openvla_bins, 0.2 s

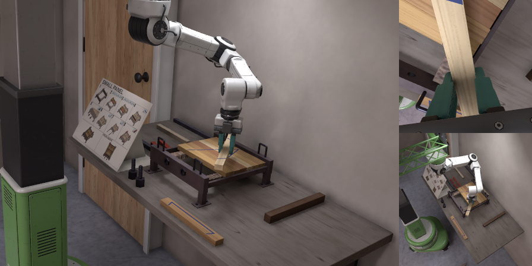R 95 59 1742, -8 93 35, 98 15 -17, 28. Base. Camera 842, 8 -93 -35

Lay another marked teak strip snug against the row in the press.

109 119 139 133 85 113 1 128 128 128
